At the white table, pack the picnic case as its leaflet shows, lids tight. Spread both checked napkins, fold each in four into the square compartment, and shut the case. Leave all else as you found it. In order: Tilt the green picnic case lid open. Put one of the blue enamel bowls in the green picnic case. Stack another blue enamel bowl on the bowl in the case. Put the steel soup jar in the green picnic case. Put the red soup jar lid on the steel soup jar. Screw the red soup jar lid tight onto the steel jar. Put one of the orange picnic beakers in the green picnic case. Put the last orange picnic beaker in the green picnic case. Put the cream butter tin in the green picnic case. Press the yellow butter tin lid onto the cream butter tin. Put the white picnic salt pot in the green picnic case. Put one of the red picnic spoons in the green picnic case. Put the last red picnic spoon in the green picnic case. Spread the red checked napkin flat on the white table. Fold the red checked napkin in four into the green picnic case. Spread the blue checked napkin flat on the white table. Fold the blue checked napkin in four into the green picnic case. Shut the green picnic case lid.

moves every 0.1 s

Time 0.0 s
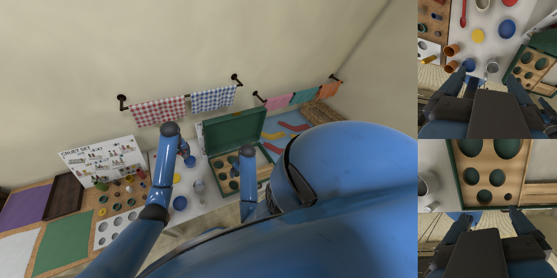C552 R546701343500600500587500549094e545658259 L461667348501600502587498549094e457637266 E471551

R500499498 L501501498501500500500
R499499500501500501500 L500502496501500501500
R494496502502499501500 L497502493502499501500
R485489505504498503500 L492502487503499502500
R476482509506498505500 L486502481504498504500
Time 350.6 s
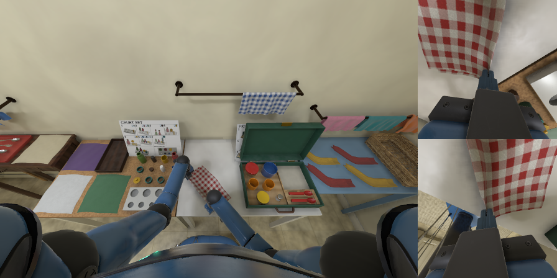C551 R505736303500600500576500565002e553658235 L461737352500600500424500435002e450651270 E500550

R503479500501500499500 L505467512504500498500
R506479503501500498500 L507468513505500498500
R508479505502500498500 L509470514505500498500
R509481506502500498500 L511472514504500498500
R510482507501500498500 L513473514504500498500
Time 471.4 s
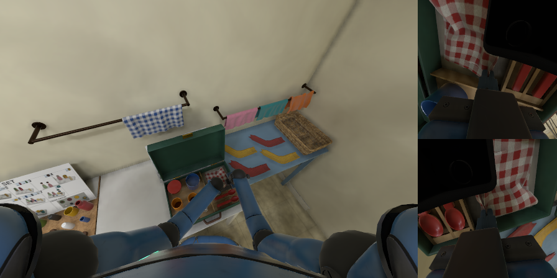C551 R533739343490598520464478591002e551657249 L505739332494598521537522410003e460655255 E500550

R504507488495500498500 L505506487495500498500
R502505492496500498500 L503505491497500499500
R501503495 L501504494498500499500
R501502496
hold
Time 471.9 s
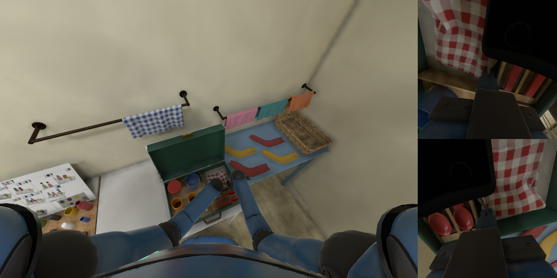C551 R534741340493599514463484592002e551657249 L506741329496599515537516409003e460655255 E500550

hold
hold
L501500498
R499501499500500500512 L501500498500500501512
hold
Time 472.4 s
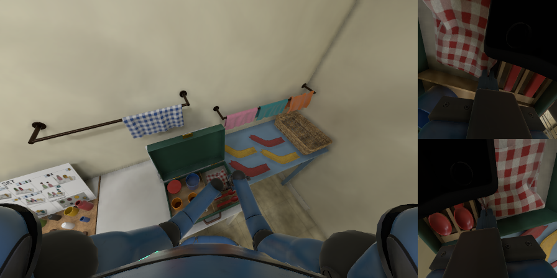C551 R534741340493599514463484592002e551657250 L506741329496599515537516409003e461654255 E500550

R499500499499500500500 L500500499499500500500
R499499500498500500500 L499499500498500499500
R499499500498500499500 L499498500
R500498499498500499497 L499498499498501499500
R500495499 L499495498
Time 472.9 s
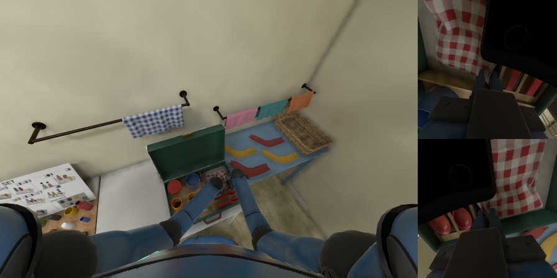C551 R534740340494599511463487592014e550657252 L506741330497599512537513408015e461654256 E500550

R500492499500500500509 L500491498
R500488498500500500512 L500488497500500500512
R500484496 L501484497
R500480496 L501480496
R501477496501500500500 L501476496501500501500
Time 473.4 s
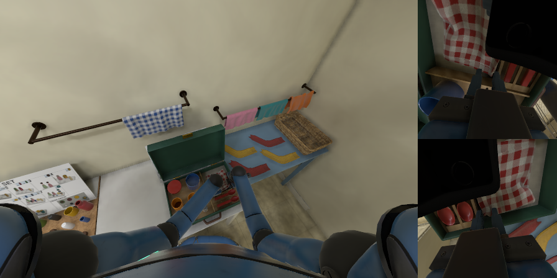C551 R534732340494599511463488592027e550657249 L506732329498599512537512408027e459655254 E500550

R501474497502500500500 L501474497502500501500
R500472498502500501500 L501471498503500501500
R499471499502500501500 L500471498
R499472500502500501500 L500472499502500501500
R499476500502500501500 L500476500502500502500
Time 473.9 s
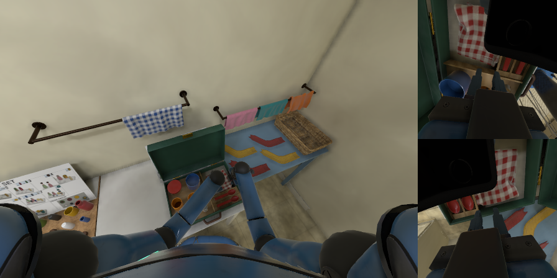C551 R534717340492599515464484592026e551658245 L506718329497599516537516408027e457656251 E500550

R499481500502500501500 L500481500502500502500
R499488500 L500488501
R500496499501500500500 L500495499
hold
hold
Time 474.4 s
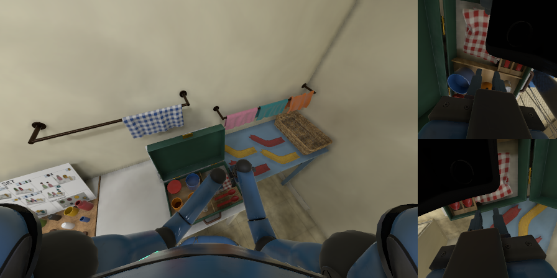C551 R534710341491598517464481591026e551658245 L506710330495598518537519409027e457656251 E500550

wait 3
L501501498
hold
L501501498
hold
hold
B499501504
B494505516
B488510533
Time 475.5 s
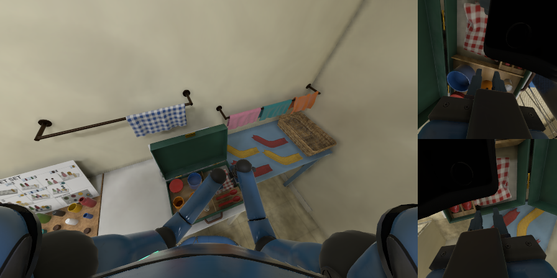C551 R533710340491598517464481591026e551657243 L505711329494598518536519409027e457656251 E500550

B482515548
R495498495 B478519558
B476520563
B477519562
L502501498501500500500 B480517556
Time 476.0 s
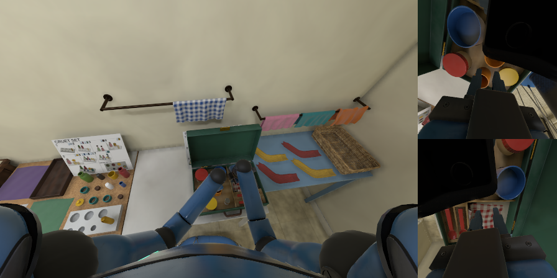C551 R535710341492598517464481591026e553658245 L507710330495598518537518409027e459656251 E500550

B484514545
B489509531
B495504515
L503501499
hold
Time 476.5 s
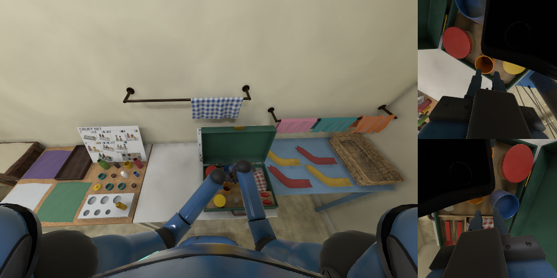C551 R534710341492598517464481591026e552658244 L506710330495598519537519409027e457656251 E500550

hold
hold
hold
R499494497500501502500 L497493499501499498500
R499490498500503504506 L497487503502499496507
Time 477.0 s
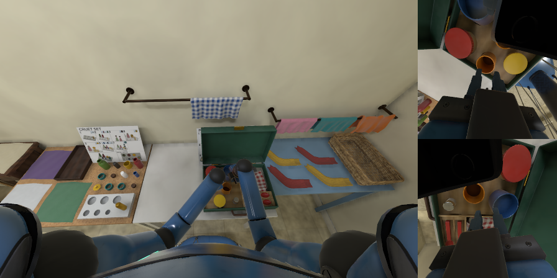C551 R534708341489598517465480592026e552658244 L506708330497598519538519409027e457656250 E500550

R500486500500506507500 L496480507503498493500
R500481501500508510510 L494473511505497490512
R500476503500509511500 L492469513506497488500
R500475503500510512510 L491468514505497487517
R501475504500510512500 L490468515505497487500
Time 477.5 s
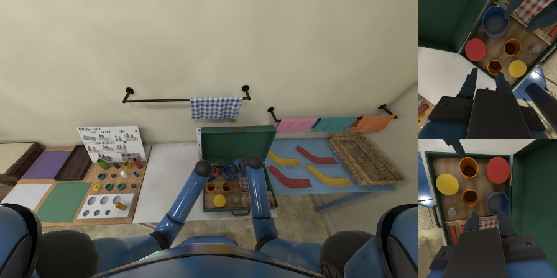C551 R534695343473594520486475596042e552658245 L501691338516594528547518413044e452657248 E500550

R502475506500510512505 L489468516506497488506
R503475508500510512500 L489470517506496488500
R504475510500509512504 L489471518506496488505
R505474510500509512500 L487472519506497488500
R505474511500510512505 L486473519505497488505
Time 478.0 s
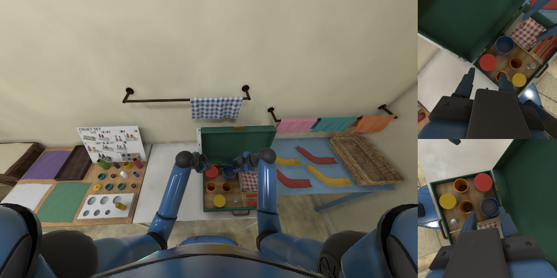C551 R536682348458587526507474596051e554657250 L495676348534586539555515418055e449657248 E500550

R505474512500510512500 L486473519505497488500
R505474512500510513504 L484473520505497488500
R506474513500509513500 L482475520504498489500
R507473514500509512500 L480475519504499491500
R510471518499509512500 L478476519503499492500
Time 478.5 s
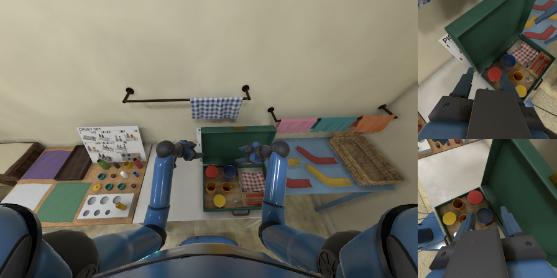C551 R539667356445575535531480593060e557655257 L485660359549573547561509422060e447656255 E500550

R512469522499509512500 L476477519503499493500
R514469525499508512500 L475478519503499493500
R514470526499508511500 L476479520503499492500
R514472529499508511500 L477480523503499492500
R513474532500508511500 L478482526503499491500
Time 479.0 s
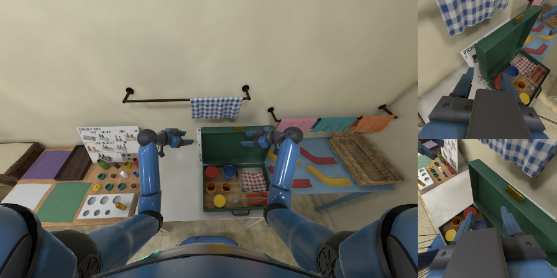C551 R547648373435562544550492586060e564650271 L470647373560561552564503423060e442653266 E500550

R511479535500508512500 L484486530503499491500
R507485537499508511500 L489492534503500492500
R502493537499504506500 L495499535501501497500
R497498536500499500500 L500503533500502501500
R495500531501497497500 L503503527500503502500
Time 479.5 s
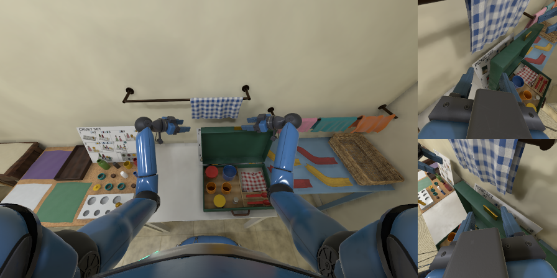C551 R549643392431555547556500583060e568641286 L466644391565555552563500422060e438646281 E500550

R494501524501497497500 L504503521500502502500
R495499514 L504502513
R497495507503500498500 L502498506501500501500
R499491502 L501494501
hold
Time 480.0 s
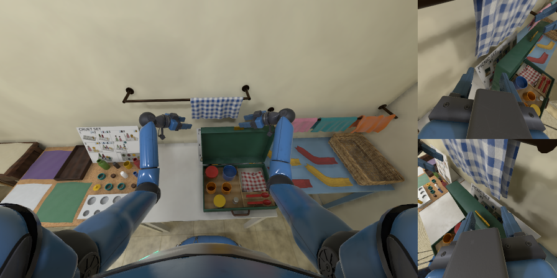C551 R547646400431558544554500584060e568636293 L468647398565557550561500421060e438642288 E500550

L500493498
hold
hold
hold
L499492499
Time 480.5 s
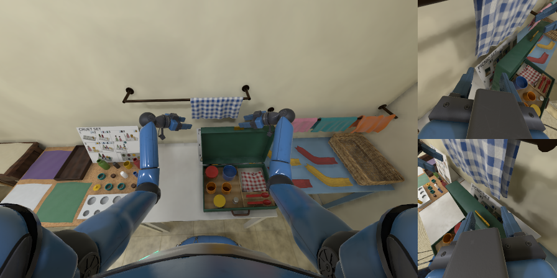C551 R547646400431558544554500584060e568636293 L468647398565557550561500421060e438642287 E500550

R500486499 L499491499
L499491499
hold
R500487500
hold
R499487501 L501492501
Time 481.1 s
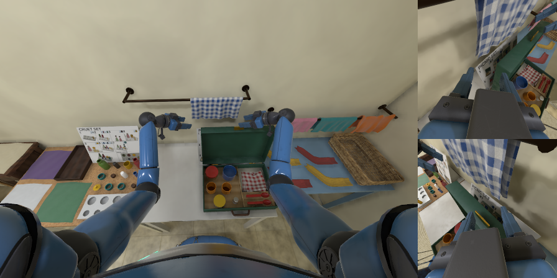C551 R547646401431558544554500584060e568636293 L467647399565557550561500421060e438641288 E500550

R497486504 L503493504
R495486509505500499500 L506493507503500500500
R493486513506500499500 L507492511
R492484515 L508491513504500500500
R491482515506500499500 L510490513
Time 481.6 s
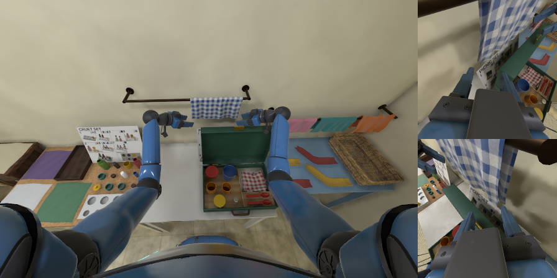C551 R544647406431557544554500584060e567633297 L470648404565557550561500421060e439639291 E500550

R489481511 L512488510
R487480507507500499500 L513486506505500501500
R487478505 L513484503
R488476504 L512482502505500500500
R491475503 L509482502
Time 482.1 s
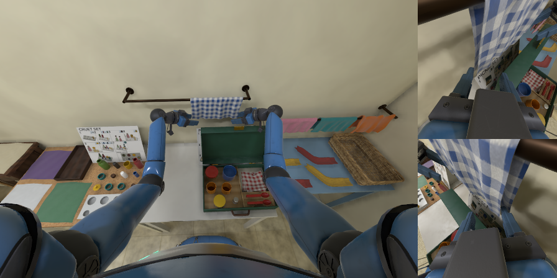C551 R537649410431558544554500584060e564631299 L477650408565557550561500421060e442637294 E500550

R494475503508500499500 L507481503
R496474503 L504481503
L502481501
R500473501
hold
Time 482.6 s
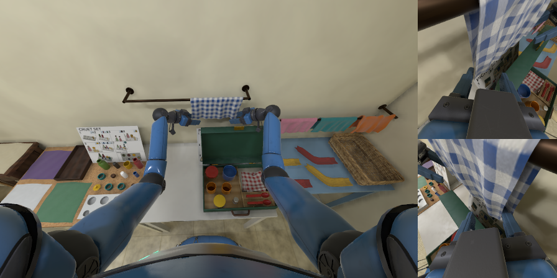C551 R535649411431558544554500584060e563631299 L479650409565557550561500421060e443636295 E500550

hold
hold
hold
R500474501
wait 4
R500474501507500499488 L501480500506501500488
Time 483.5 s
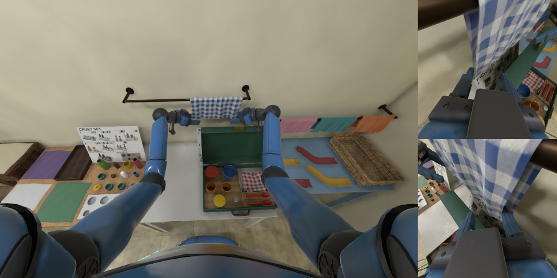C551 R535649410431558544554500584060e563631299 L479650409565557550561500421060e443636295 E500550

R499474501507500499476 L501480500506501500476
hold
R499474501508500499464 L501481500505500500464
R499474501 L502481500
R499474501508500499462 L502480500505500500469
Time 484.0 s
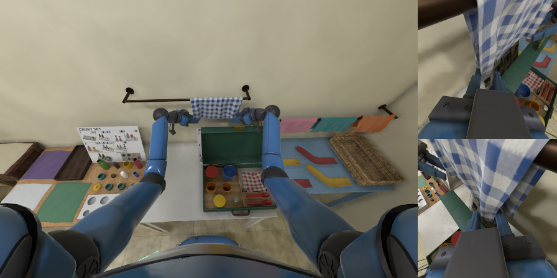C551 R534649410431558544554500584029e563632299 L480650409565557549561500420022e443636295 E500550

R499474501
R499474501 L501480500506500500500
L501480500
hold
R500475501507500500494 L501480499505500500488
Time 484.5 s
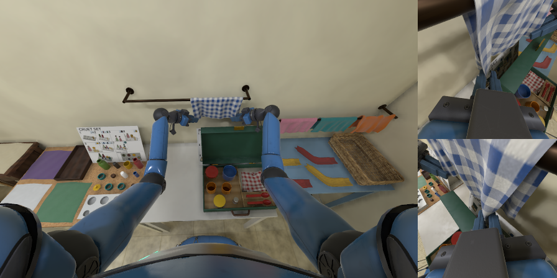C551 R534649410431558544554500584009e562632299 L480650409565557550561500421006e443636295 E500550

R500475501507500500494
R500474502507500499495 L501480500
R499474502507500499495
R499474501507499499495
hold
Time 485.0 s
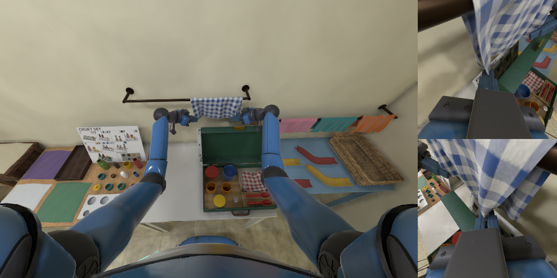C551 R533649410431558544554500584008e562631299 L480650409565558550561500421002e444636295 E500550

R501474501508500499500
hold
hold
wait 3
R500474499 L500481498
R501474496 L500480495
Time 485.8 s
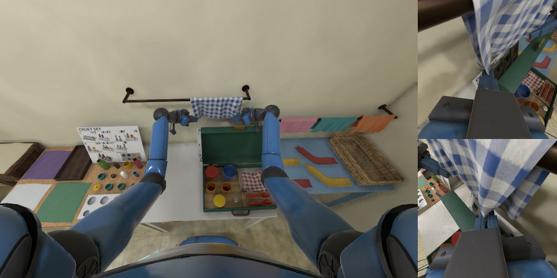C551 R534649410431558544554500584008e562632299 L480650409565558550561500421002e444636295 E500550

R502475492506500500500 L499480491
R502475488 L499480486504500500500
R502476483506500499500 L498480482
R502477479505501500500 L497480478503499499500
R501478476504501501500 L496481475
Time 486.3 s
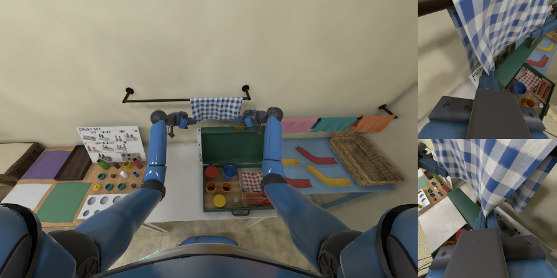C551 R535647402431557545555500584008e562637293 L479647401565557550562499421002e443641289 E500550

R501479475504502501500 L495483473503499499500
R500481474503502501500 L495484473502498499500
R499483474502502501500 L495486474502497498500
R498487474502502501500 L494487474502497498500
R498489474502502502500 L493489474502498499500
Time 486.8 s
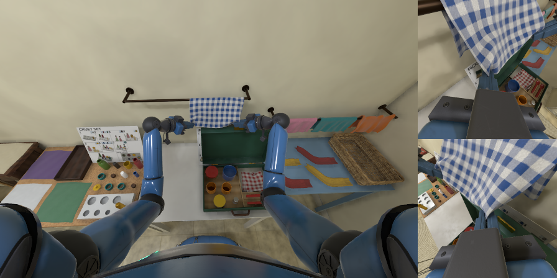C551 R535640389433555549559500581008e561644283 L476640387563554555565500424002e442648278 E500550

R497490473502503502500 L491493473501498499500
R495493473502503502500 L490495473501497498500
R492497473501502502500 L489496473501497498500
R490497473501502502500 L487497474501498499500
R489498474501502501500 L486498474501498499500
